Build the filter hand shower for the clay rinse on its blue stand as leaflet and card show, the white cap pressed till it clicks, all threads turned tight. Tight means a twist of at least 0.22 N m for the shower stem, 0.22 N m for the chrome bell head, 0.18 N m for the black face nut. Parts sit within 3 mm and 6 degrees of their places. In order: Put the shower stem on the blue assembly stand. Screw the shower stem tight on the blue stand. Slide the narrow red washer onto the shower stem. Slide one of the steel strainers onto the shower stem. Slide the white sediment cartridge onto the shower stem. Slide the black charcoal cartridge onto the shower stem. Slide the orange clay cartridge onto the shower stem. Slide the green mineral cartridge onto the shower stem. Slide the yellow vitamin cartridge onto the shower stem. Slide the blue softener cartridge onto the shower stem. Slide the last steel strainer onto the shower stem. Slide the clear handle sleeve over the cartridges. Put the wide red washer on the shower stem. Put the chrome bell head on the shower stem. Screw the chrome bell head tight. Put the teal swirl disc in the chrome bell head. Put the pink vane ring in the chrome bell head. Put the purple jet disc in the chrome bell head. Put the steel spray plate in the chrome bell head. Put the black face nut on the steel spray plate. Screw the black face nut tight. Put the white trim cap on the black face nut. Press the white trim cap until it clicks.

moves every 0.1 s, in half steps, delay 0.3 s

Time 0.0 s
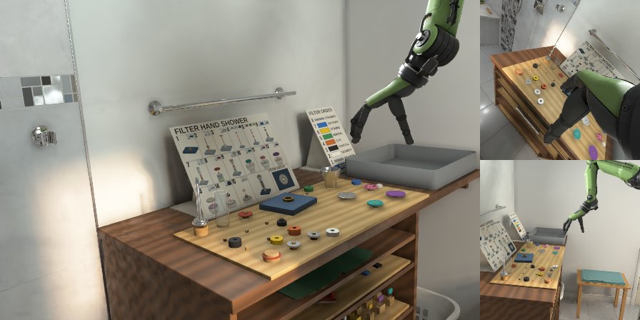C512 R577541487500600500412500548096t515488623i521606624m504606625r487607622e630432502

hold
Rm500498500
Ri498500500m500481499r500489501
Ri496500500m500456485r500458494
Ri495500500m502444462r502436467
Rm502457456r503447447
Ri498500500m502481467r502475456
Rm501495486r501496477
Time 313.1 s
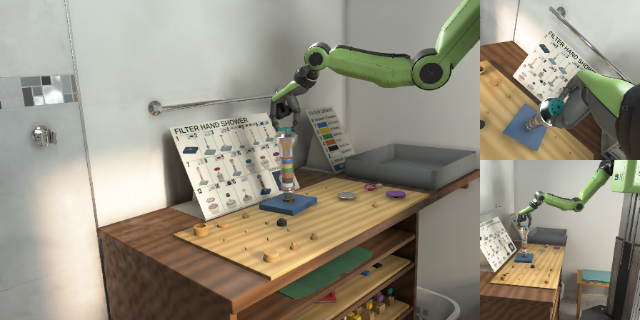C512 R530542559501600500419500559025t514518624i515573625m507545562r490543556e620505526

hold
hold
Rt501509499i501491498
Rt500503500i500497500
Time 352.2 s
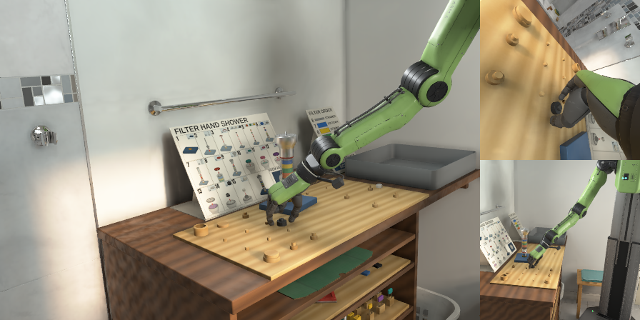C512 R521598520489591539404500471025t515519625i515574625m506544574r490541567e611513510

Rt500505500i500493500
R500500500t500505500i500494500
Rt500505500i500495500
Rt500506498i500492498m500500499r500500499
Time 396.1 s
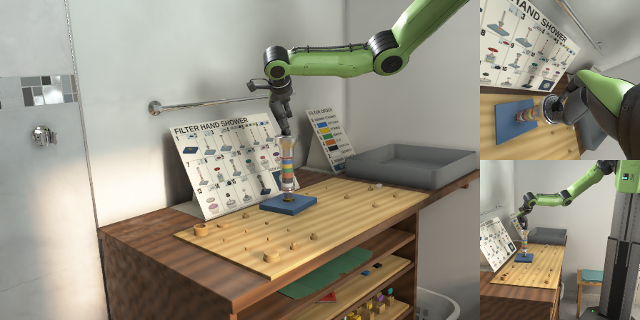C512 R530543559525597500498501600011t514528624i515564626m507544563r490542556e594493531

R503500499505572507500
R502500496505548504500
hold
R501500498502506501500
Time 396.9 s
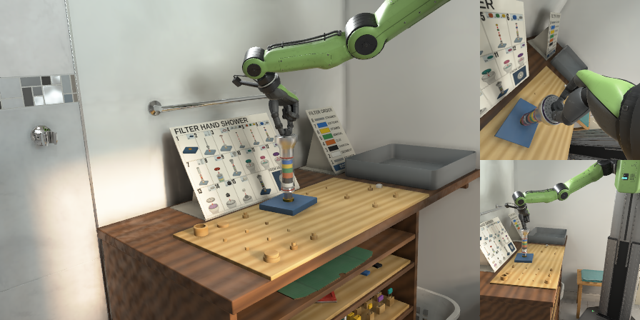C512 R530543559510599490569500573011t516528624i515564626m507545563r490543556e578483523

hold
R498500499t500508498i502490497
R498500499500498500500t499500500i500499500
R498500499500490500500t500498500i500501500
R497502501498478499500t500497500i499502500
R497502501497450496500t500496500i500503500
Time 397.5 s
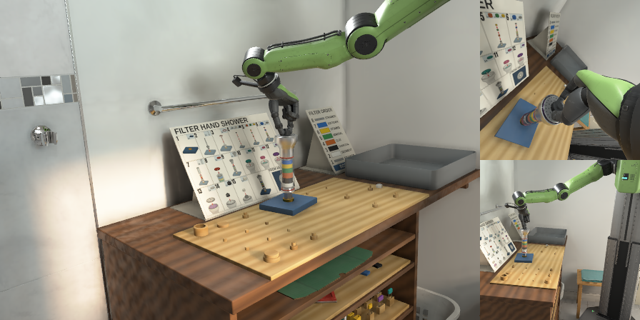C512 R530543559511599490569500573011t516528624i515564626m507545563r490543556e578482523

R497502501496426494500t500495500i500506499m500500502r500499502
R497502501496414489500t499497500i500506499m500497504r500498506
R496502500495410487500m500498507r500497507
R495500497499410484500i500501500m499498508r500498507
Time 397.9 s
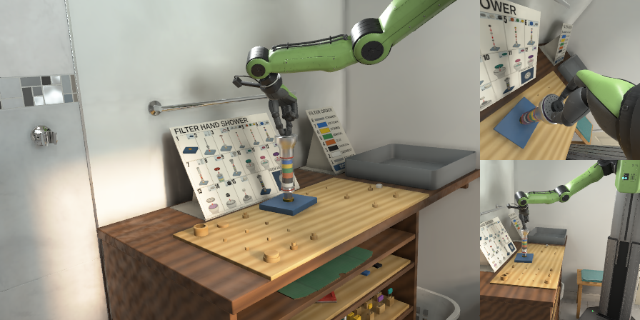C512 R530543559515599492549500587017t516525624i514568626m507545563r490543556e581486524

R496500494503412481500m499500506
R496502494505412480500i501498500m500501505
R497502492508412479500m500501502r500500501
R499502493512414479500m500501502
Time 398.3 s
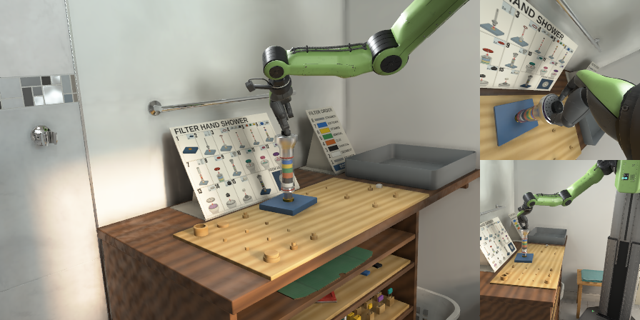C512 R530543559527596504487500599020t515523624i515573625m506543571r490540564e594493530

R500502491516414481500i500499500
R502504492520414483500
R504504491523414485500
R506504492525416490500
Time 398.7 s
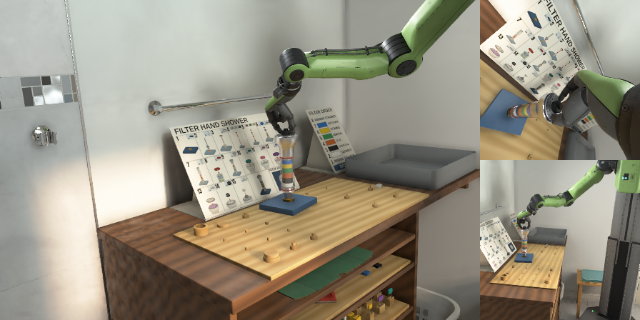C512 R530543559531590530431500572020t515523624i516572625m506543574r490540565e605496536

R508504493525416494500
R507504495519428498500
R507504495511444501500
R504504497504468500500
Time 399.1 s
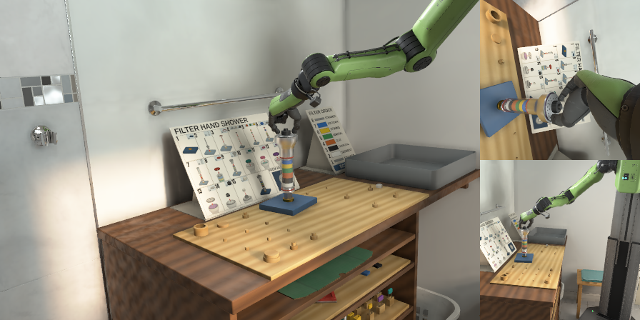C512 R530543559511580559402500518020t515523624i515571625m506544574r490540565e617493545

hold
hold
hold
Rt500503500i500496500
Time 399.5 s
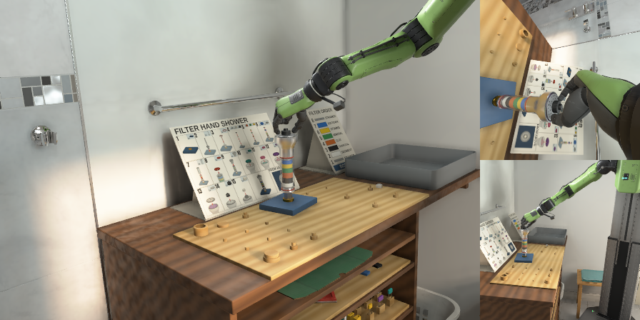C512 R530544558489575566401500484020t515523624i515571625m506544574r490540565e625484555

Rt500504500
Ri500495500
R501500498500500500500t500503500i500495500
Rt500503500i500495500
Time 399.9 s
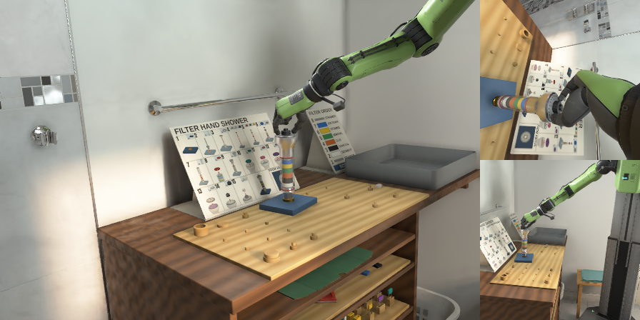C512 R530544558490575566401500484019t515523624i515571625m506544574r490540565e625484555

Rt500503500i500497500
R500500500t499500500
Rt500506499i501492498m500500499r500500499
Rt501512497i502485496m500500497r500500497
Rt502517495i503482494
R500500500500502500500i502483494m500500497r500500497
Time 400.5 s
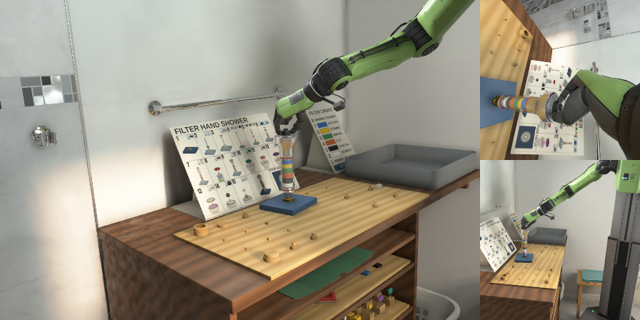C512 R530544558490575566401500484013t515527624i515566626m506544574r490540565e625484555

R500500500498508499500t501517495i502482494m500500497r500500497
R498500499496520500500m500500497
R495498502488548501500t501514496i502485495m500500497r500501497
R493496505481574502500t502513497i502487496m500500497r500501497
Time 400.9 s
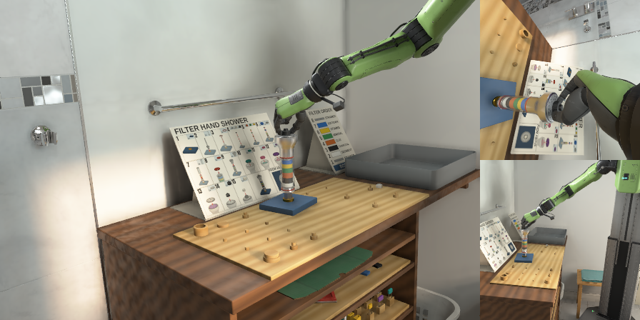C512 R530544558490575566401500485011t515528624i516564625m506544571r490540562e625484555

R493496505476586504500t502511497i502488497m500500497
R494496508474588507500t502513497i502486496m500500497r500501498
R497496510476588513500t502514496i502485495m500500497r500501498
R499496511479588516500t503516496i503483495
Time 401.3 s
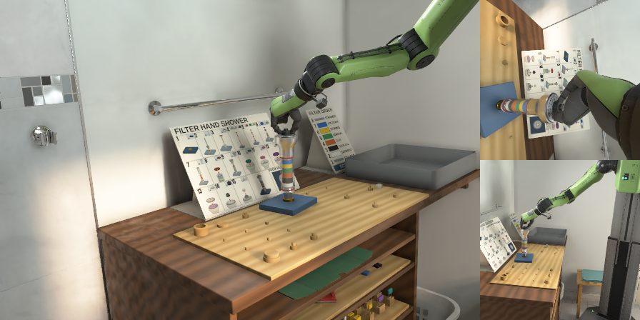C512 R530544558513581557403499524011t514528624i515564625m506544567r490541558e619492547

R502496510483586521500t503517495i503482494m500501498r500501499
R503498508488588521500
R505498507489590522500
R505498504495590520500
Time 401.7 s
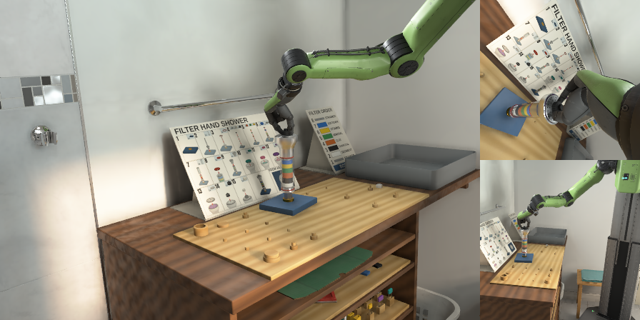C512 R530544559531590530430500571011t515528624i515564625m507544564r490542556e606496537

R506498505499588520500
R505498503503590517500
R506500501504590515500
R504500500505588512500
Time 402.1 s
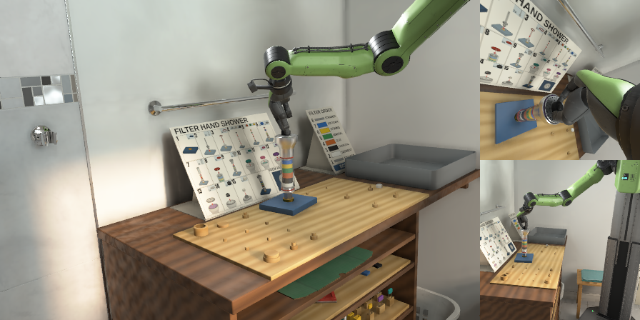C512 R530543559526597501494501600011t515529624i515564625m507545563r490543556e595494531

R504500500505578507500
R504500497505560504500
R502500496503534504500
hold
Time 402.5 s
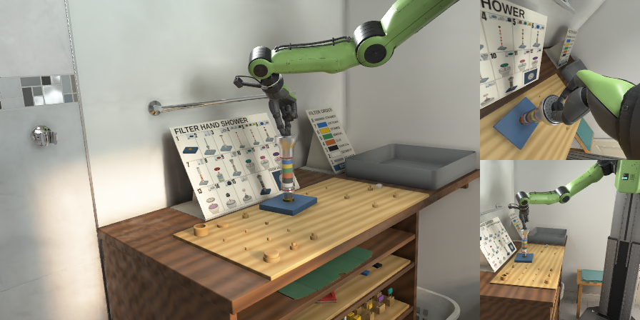C512 R530543559513599491554500584011t516529624i515564625m507545563r490543556e583488525

R501500498502502501500t500516495
hold
Rt499512497i502486496
R500500500t500504499i501495499
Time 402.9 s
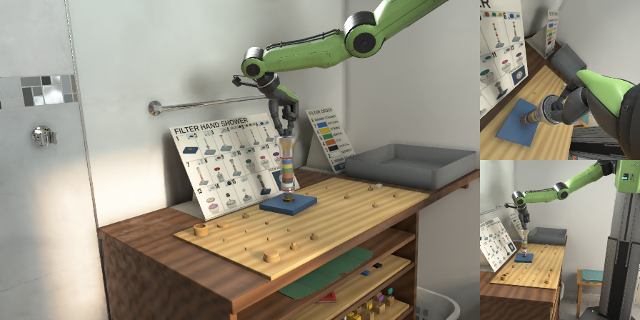C512 R530543559510599490571500571011t517529624i515565625m507545563r490543556e577482522

R500500500500498500500t500499500i500501500
R500500500500490500500t500498500i500502500
R497500501498476499500t500497500i500503500
R497502501497448496500t500495500i500503500
R497502501495422493500t499496500i500504500m500499505r500498504
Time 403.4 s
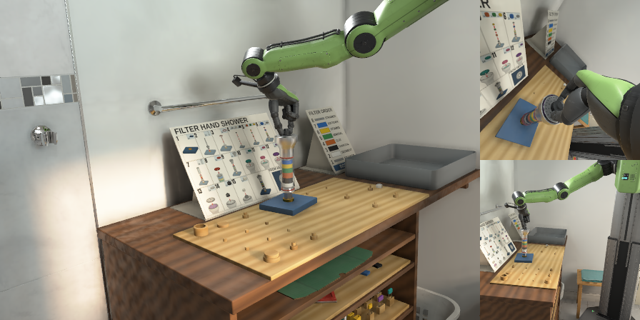C512 R530543559510599490570500571013t517528624i515566626m507545563r490543556e577482522

R500502500495408488500i500504499m500499506r500497506
R498502499496406485500t498498500m500500506r501497507
R495502497499406484500m500500506r500499506
R494502495503406481500i500500501m500500505
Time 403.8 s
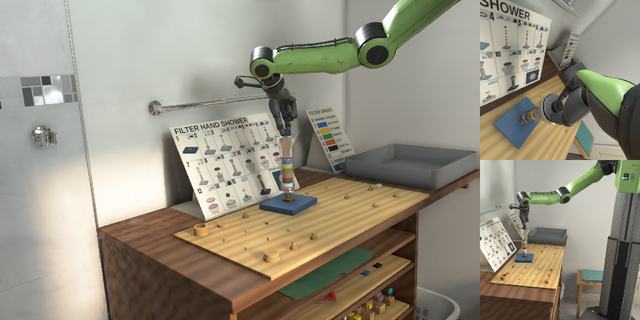C512 R530543559518598493535500594019t517523624i515570626m507544565r490542558e584488525

R496502494506408478500m500499504r500501503
R497502492511408478500t500505500i500497500
R498502490515408478500t500501500i500498500m500500501
R501504489519410480500t500499500
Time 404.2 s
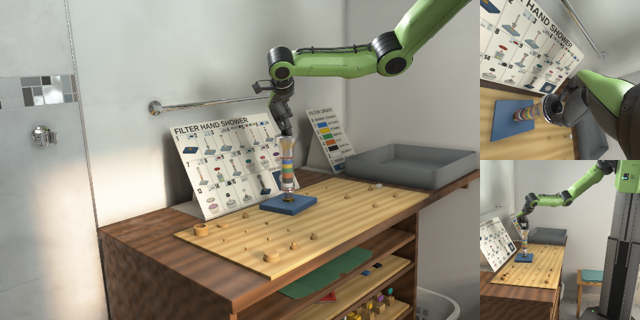C512 R530543559530595510468500595021t515522624i515573625m507544572r490540565e597494532

R503504490524410483500
R504504491527410486500
R508504493526410493500
R510506494524412496500
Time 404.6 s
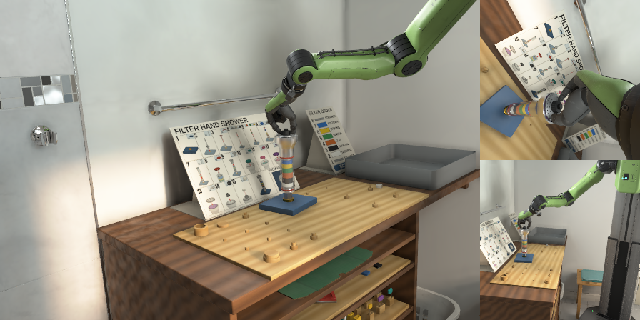C512 R530544559527587541417500555019t515523624i515571626m507543574r490541566e609496539

R509506495518426500500
R506504496509444500500t500501500
R504502497502468501500
R501502498
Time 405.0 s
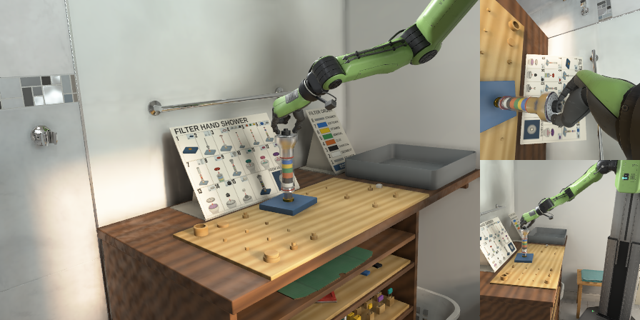C512 R530543558496576565400500494021t515522624i515571626m507543574r490541566e623488551

hold
hold
Rt500504500i500495500
Ri500494500
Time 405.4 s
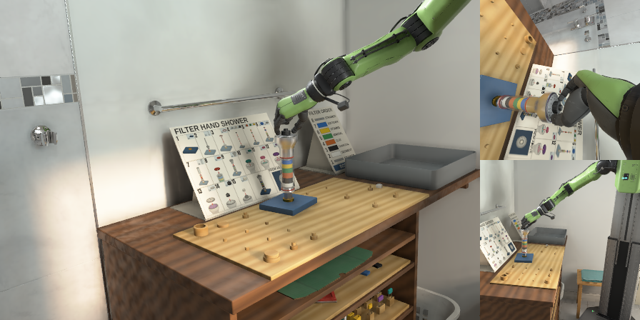C512 R530544558483574565403500474020t515523624i515571626m507543574r490541566e626479558

Rt500504500i500494500
Rt500504500i500493500
Rt500504500i500498499
Rt501500500i500497499
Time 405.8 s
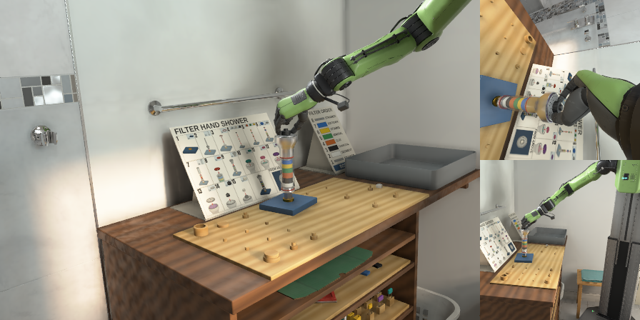C512 R531544558483574565403500475014t515526624i515567626m507543574r490541566e626480558

Rt500506498i501491497m500500499r500500499
Rt501512497i502484496m500500497r500500497
Rt501517495i503481494
R500500500500508500500t502514496i503484495m500500497r500500497
R500500500498520499500t501508498i502490497m500500497r500500497
R495498502491548500500t501506499i501492498m500500497
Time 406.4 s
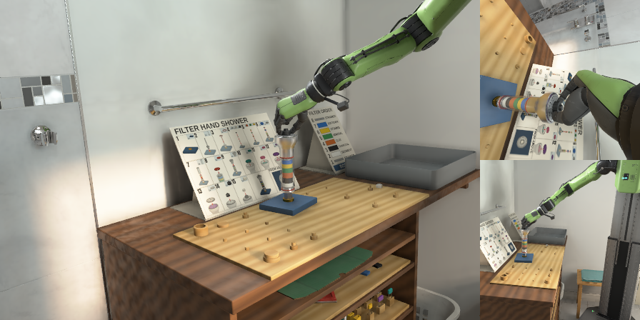C512 R530544558483574565403500475011t515528624i515564626m507544572r490541564e626480558

R491498505485576499500t501508498i501490497m500500497r500500497
R491496505477590502500t501510498i501487497m500500497r500500497
R493496505473590505500t502512497i502486496m500500497
R496496509474590512500t502514496i502484495m500500497r500501497
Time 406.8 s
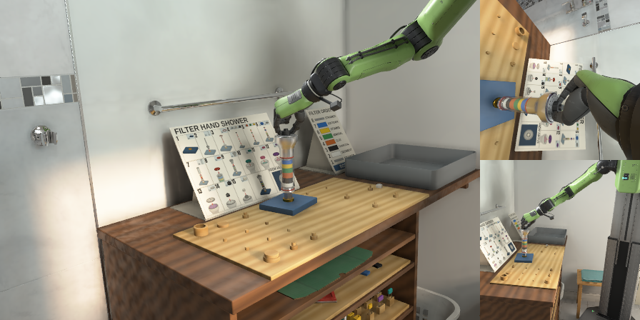C512 R530544558498577564400499498011t515528624i515564626m507544569r490541561e624486554

R499496511477592515500t503516495i503483494m500500497
R501498512480592519500t503517495
R503498508483592521500m500501498r500501499
R505498507489592522500
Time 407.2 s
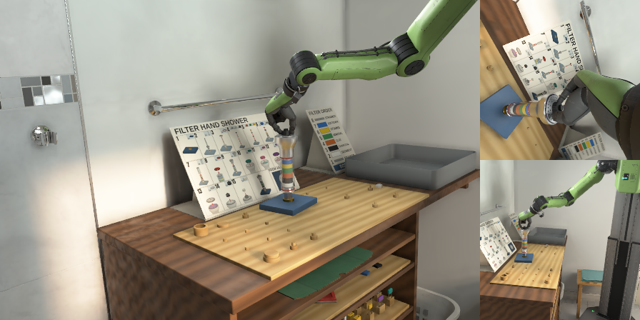C512 R529544558526587542415500553011t514528624i515564626m507544566r490541558e611496540

R505498507492594521500
R506498505497594521500
R505500503502594519500
R506500501504596515500
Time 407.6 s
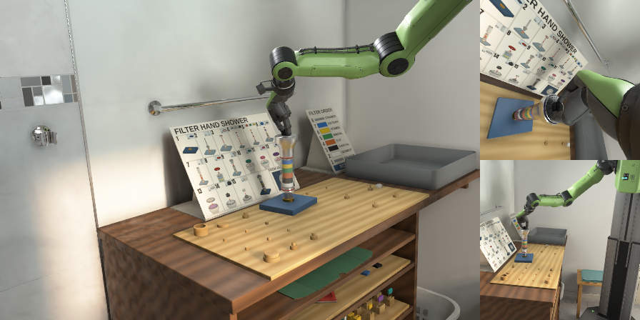C512 R530544559529595508473500596011t515528624i515564625m507545563r490542556e599495533

R504500500505594512500
R503500499505580509500
R504500497505562507500
R502500496503536504500
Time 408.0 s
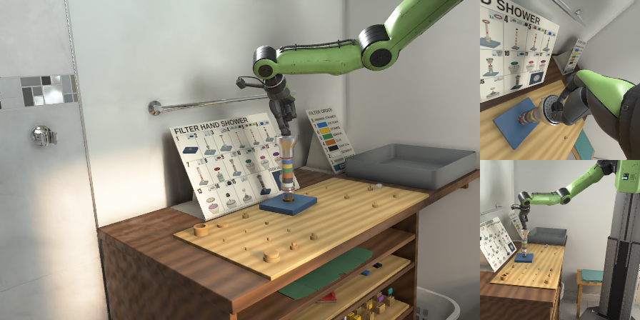C512 R530543559516598492540500592011t516529624i516564625m507545563r490542556e587490527

R501500498502514501500
Rt500515495i503482494r500501500
hold
Rt500511497i502486496
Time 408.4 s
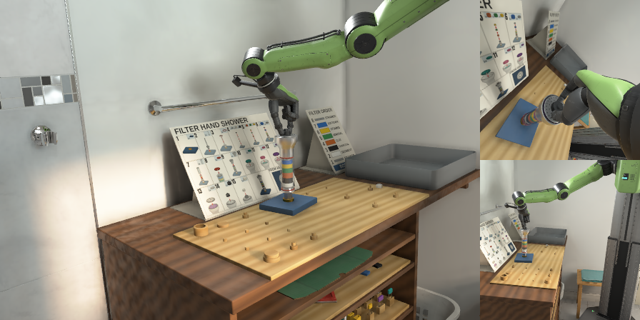C512 R530543559510599490571500571011t516529624i516564625m507545563r490542556e577482522

R500502500500496500500t500504499i500495499r500499500
R498502499500492500500t500499500i499501500r500499500
R498502499500484500500t500498500i500502500
R497502501498476499500t500497500i500503500
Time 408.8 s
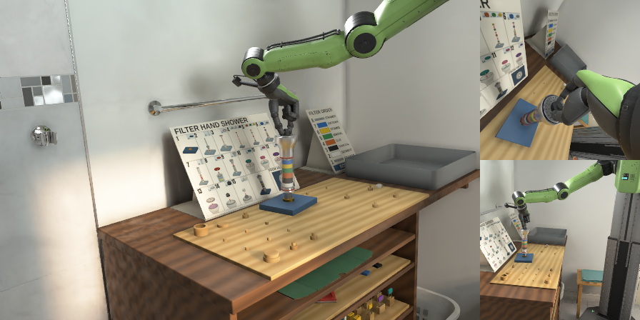C512 R530543559510599490571500571011t517529624i516564626m507545563r490543556e577482522

R499502502497450496500t500495500i500503500
R496502503496424494500t499496500i500504499m500499505r500499504
R497502501496410489500i500504499m500499506r500498506
R496502500496408485500m499500507r500498508
